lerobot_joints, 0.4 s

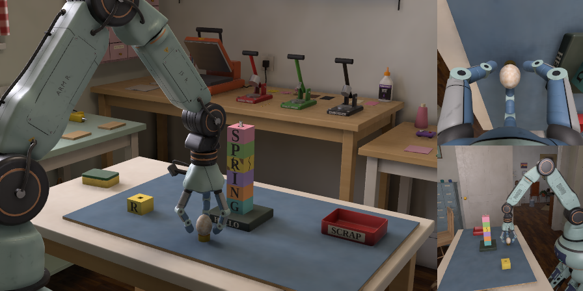R joints 17 22 113 4 36 14, 410 -127 47, 0 0 -100, 83 -56 0, 51, tips 0 -34 146, 29 16 146, -29 17 146. Torso joints 266. Base. Camera -663 -801 586, 83 49 -27, 51 -86 1
{"j1.pos": 16.6, "j2.pos": 22.3, "j3.pos": 113.4, "j4.pos": 4.1, "j5.pos": 36.4, "j6.pos": 14.4, "grip.pos": 36, "thumb_x.pos": 0.0, "thumb_y.pos": -33.7, "thumb_z.pos": 146.4, "index_x.pos": 28.6, "index_y.pos": 16.5, "index_z.pos": 146.2, "middle_x.pos": -29.3, "middle_y.pos": 16.7, "middle_z.pos": 146.3, "t1.pos": 266.2, "forward.pos": 0.0, "left.pos": 0.0, "turn_left.pos": 0.0}

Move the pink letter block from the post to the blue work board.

{"j1.pos": 17.8, "j2.pos": 15.9, "j3.pos": 112.7, "j4.pos": 6.0, "j5.pos": 41.9, "j6.pos": 14.3, "grip.pos": 37, "thumb_x.pos": 0.0, "thumb_y.pos": -34.0, "thumb_z.pos": 146.4, "index_x.pos": 29.2, "index_y.pos": 16.7, "index_z.pos": 146.1, "middle_x.pos": -29.8, "middle_y.pos": 16.9, "middle_z.pos": 146.3, "t1.pos": 266.3, "forward.pos": 0.1, "left.pos": 0.2, "turn_left.pos": 0.0}
